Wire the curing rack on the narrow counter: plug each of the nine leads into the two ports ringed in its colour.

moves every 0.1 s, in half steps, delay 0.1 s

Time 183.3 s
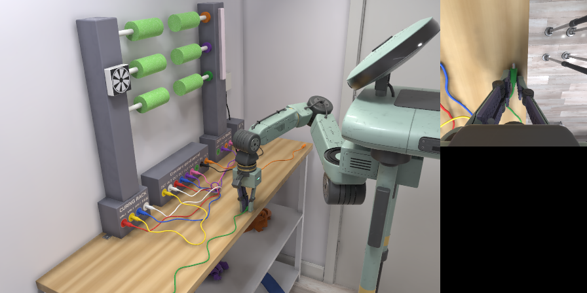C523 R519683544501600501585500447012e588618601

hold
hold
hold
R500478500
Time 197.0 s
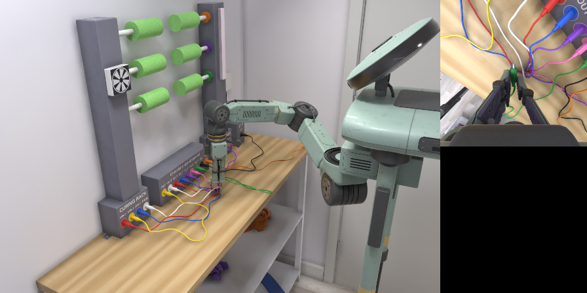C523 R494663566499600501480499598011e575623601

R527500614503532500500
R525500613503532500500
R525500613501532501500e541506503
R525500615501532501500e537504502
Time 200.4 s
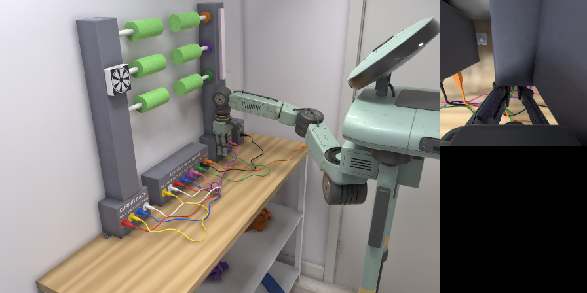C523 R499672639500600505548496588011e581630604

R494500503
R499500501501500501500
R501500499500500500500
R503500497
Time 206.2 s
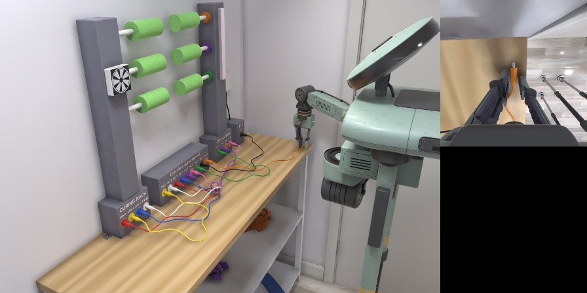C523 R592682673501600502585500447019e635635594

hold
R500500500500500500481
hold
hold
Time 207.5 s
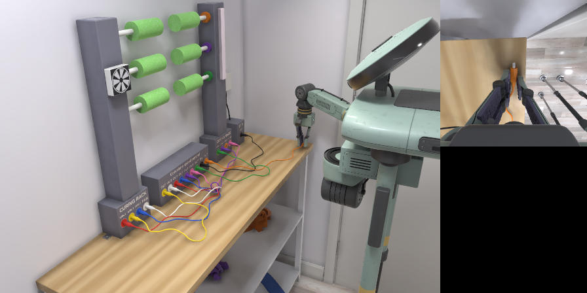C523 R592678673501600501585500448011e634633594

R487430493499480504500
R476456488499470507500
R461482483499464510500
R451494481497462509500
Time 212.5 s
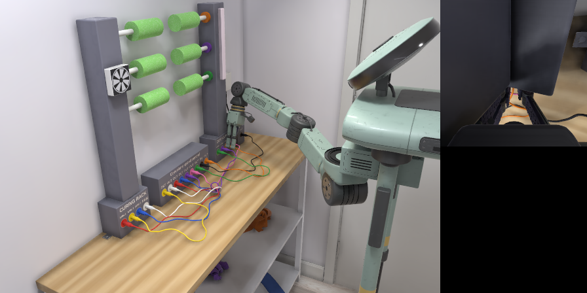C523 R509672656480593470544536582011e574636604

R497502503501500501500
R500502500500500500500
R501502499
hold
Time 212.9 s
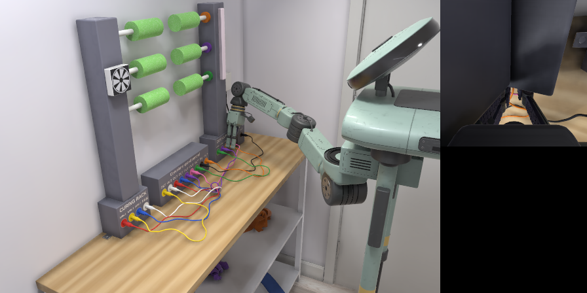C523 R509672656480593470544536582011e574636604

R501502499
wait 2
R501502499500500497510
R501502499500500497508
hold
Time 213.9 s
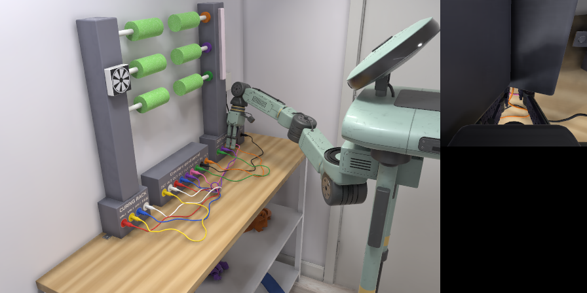C523 R509672655480594471545535582017e575636604

R500498500
R507492498
R523480497
R541466492503500500500e552480506
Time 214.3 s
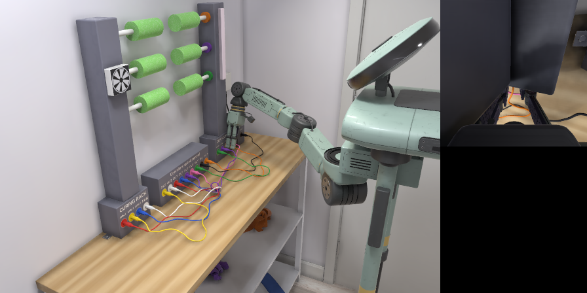C523 R509672655481594471545535582019e575636604

R559456484506500497500
R570458473510500493500
R577468463514500491500e614464490
R580476454514500491523e617460482
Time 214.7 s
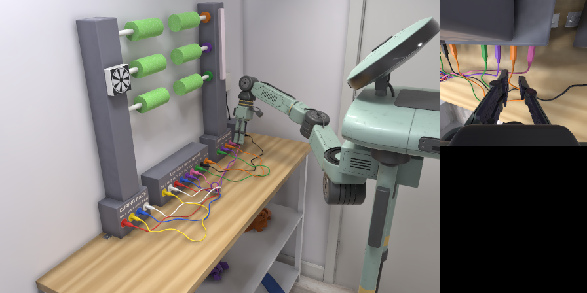C523 R520664652483595475546530584019e590632605

R585482448514502491500e615466475
R584484447514502491500e605478471
R582484449512500490500e594476465
R584482447512500490500
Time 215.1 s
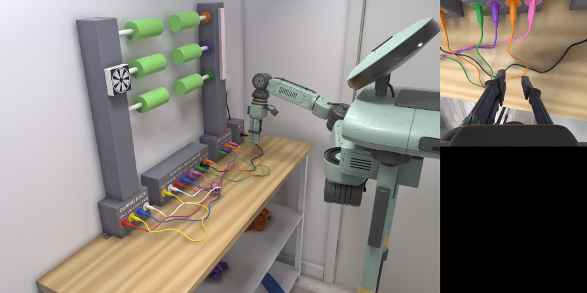C523 R536660642489598486548518586035e614625600

R582480449514500491500
R578484450514502491500e578482456
R570486456511502491500e567480456
R556488465508500491500e550482462
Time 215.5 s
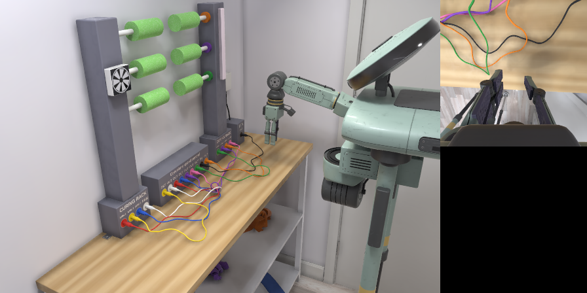C523 R553657632495600496549506587042e632621592

R538492478504500496500
R520496488
R508498497
hold
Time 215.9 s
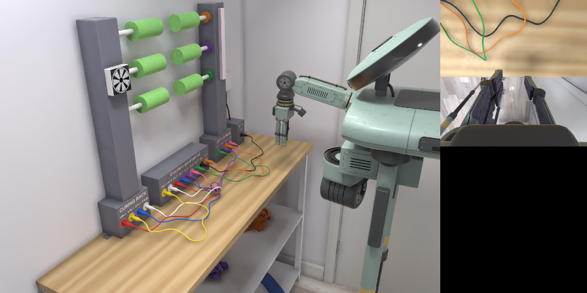C523 R562655626498600501550500587042e640619586

R500500500
hold
R493502504500500500477
R483504515
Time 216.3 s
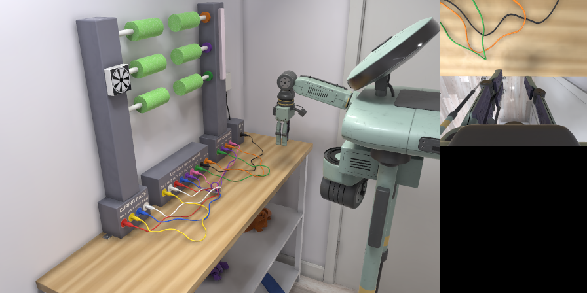C523 R562655626498600501550500587042e640619586

R464508529500500503500
R440512548e448506534
R422516561500500506500e426504543
R411518570e413506545
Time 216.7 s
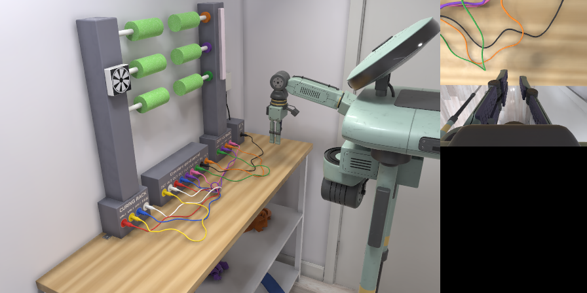C523 R553656634497600500550502587020e633620590

R413520571502500504500e410512542
R406520573503500506500e402514539
R411520570503500506500e403516532
R414518567503500506500e402514525
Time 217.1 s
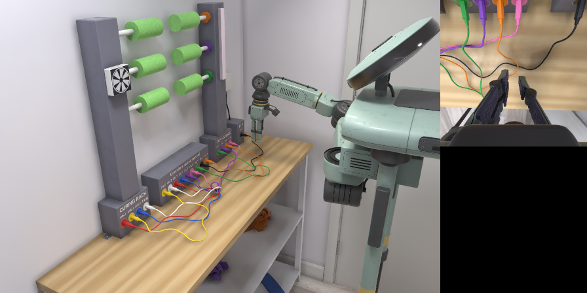C523 R535661648493600500550503587019e614622599

R426518557502500504500e411514518
R440516542502500504500e430512510
R458514529
R476508516
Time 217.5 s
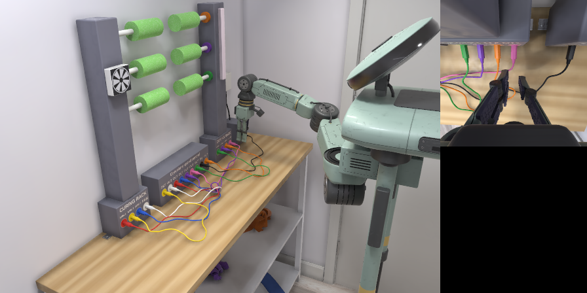C523 R520664658491600499549505587019e595625603

R490504507
R497500503
hold
hold
hold
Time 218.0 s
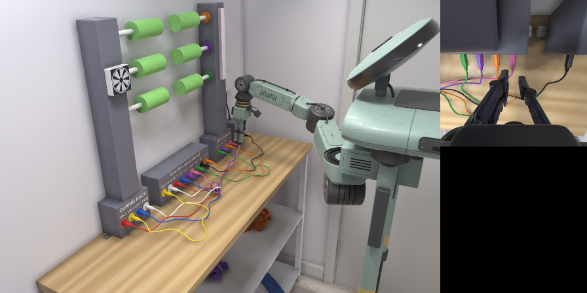C523 R518665660491600500549504587019e592626603

R493508502
R486520506
R479528508
R479526510
R483520509
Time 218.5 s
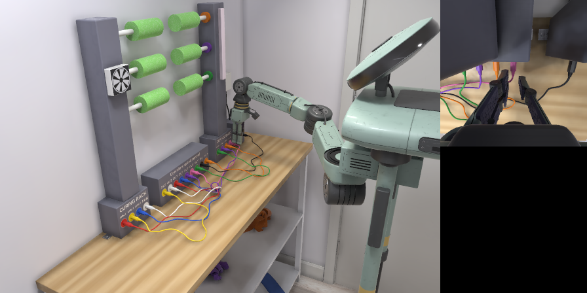C523 R516668661491600500549504587019e589628604

R487516507
R492510503
R494506500
hold
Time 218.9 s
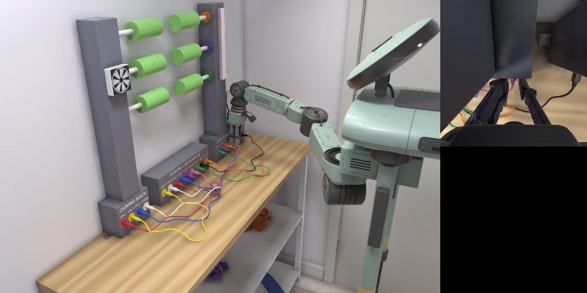C523 R513672662491600500549504587019e586630604

hold
R500500500500500500481
hold
hold
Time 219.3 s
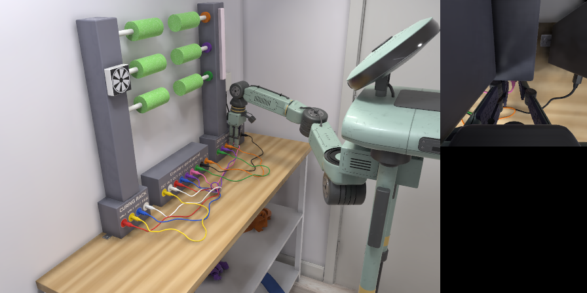C523 R513672662491600500549504587018e586630604

hold
hold
hold
hold
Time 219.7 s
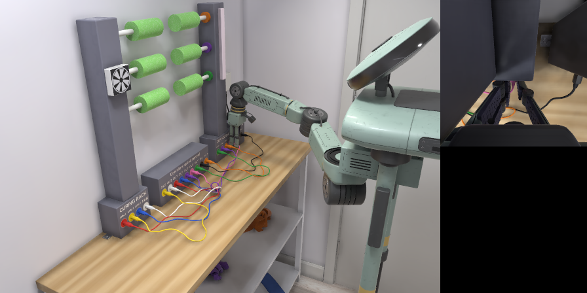C523 R513672662491600500549504587012e586630604

hold
R500500500500498497500
R500498503496496493500
R499498501496496493500
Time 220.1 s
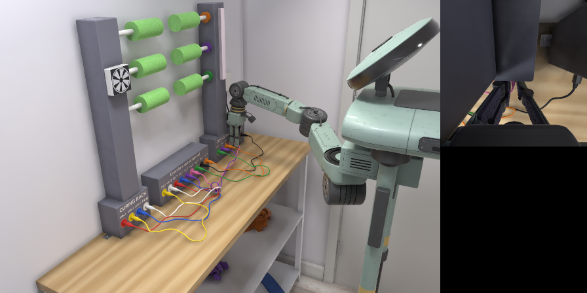C523 R513672662492600500549504587011e585630604

R494498503
R493500504
R489500506
R487500507
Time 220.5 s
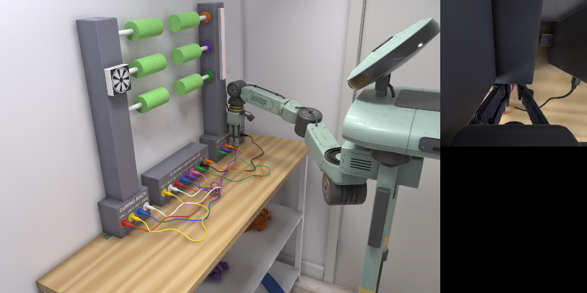C523 R513671662495600498548505588011e581629604

hold
R489500506
R494500503
R497500500501500501500
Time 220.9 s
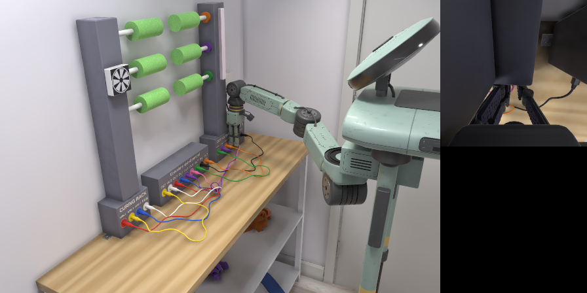C523 R513671663496600497548504588011e579629604

R501500499
R503498497
R501498499500500500500
hold
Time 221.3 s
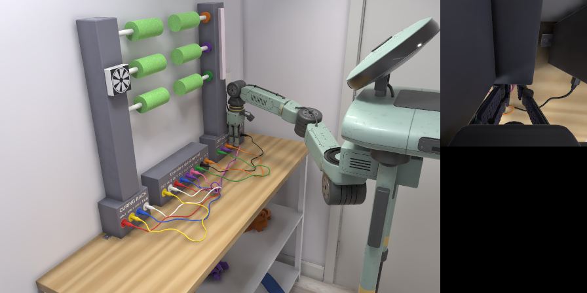C523 R513672663495600498548504588011e581629604

hold
R501498499499500499510
R503498497499500499508
hold
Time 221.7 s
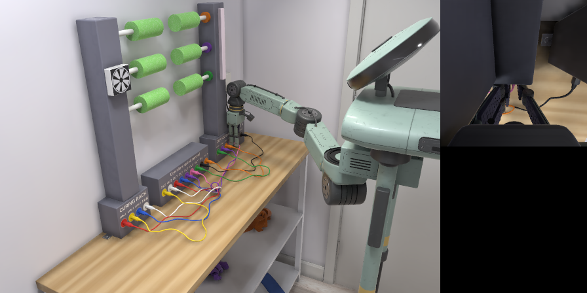C523 R513671662496600497548504588014e580629604

R500500500
R500498500
R511488494e518486498
R525472488
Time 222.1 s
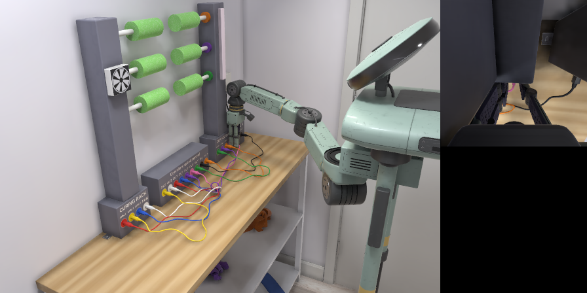C523 R513671662496600497548505588020e580629604

R543458478
R559454467501500499500
R573462461
R577472457501500499522e597480485
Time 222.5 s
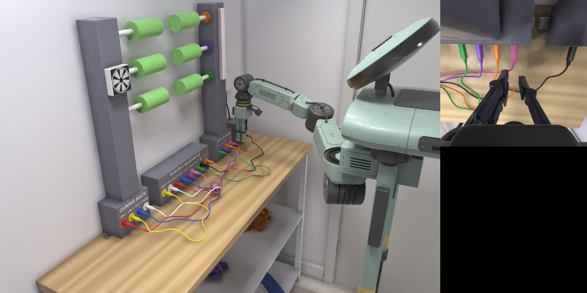C523 R523663657497600499548503588019e591625603

R582482454e599480481
R582484451499502499500
R587484450499502499500
R585486451e593494467
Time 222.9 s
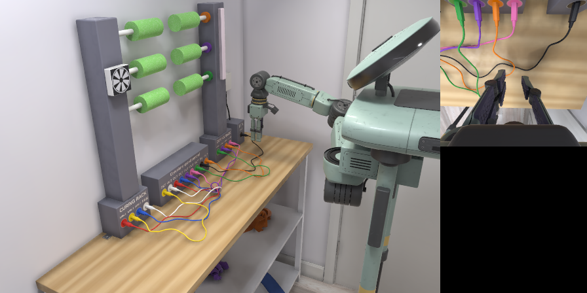C523 R539659648497600500549502587035e611621600

R587486450501500499500e590490461
R585484451e584490458
R575486456500502497500e570496462
R567488462e560496463
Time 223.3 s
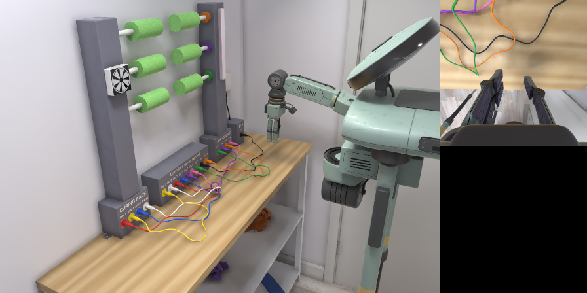C523 R556656638498600501549500587042e630620592

R549492472
R531494482
hold
R503500497
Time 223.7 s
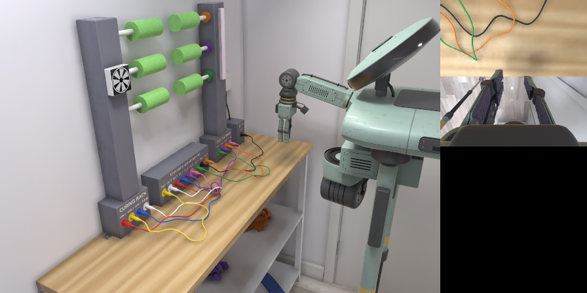C523 R565654633498600501550500587041e639619586

R500500500
hold
hold
hold
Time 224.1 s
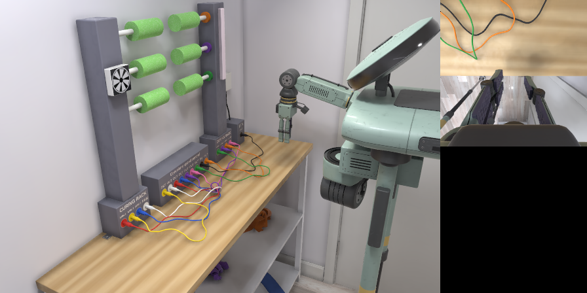C523 R565654633498600501550500587042e639619586

hold
hold
hold
hold
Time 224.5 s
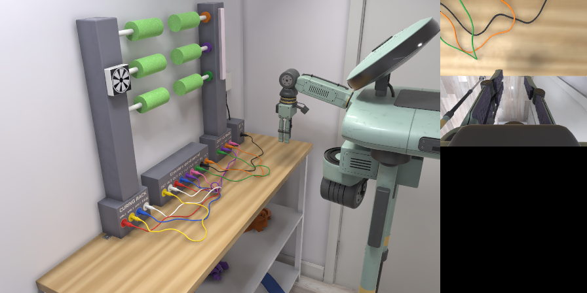C523 R565654633498600501550500587042e639619586

done
